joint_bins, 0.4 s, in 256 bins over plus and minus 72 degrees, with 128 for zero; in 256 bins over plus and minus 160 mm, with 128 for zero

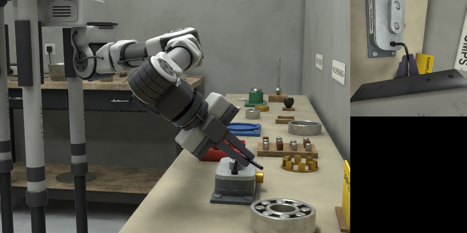R joints 31 97 103 64 -59 -106 -27, 695 -498 950, 69 33 -65, 58 29 76, 5. Torso joints 619. Base. Camera 738 -1409 1167, -18 97 -16, 98 18 0

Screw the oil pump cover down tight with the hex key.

132 127 135 129 135 124 125 0 128 128 128 128
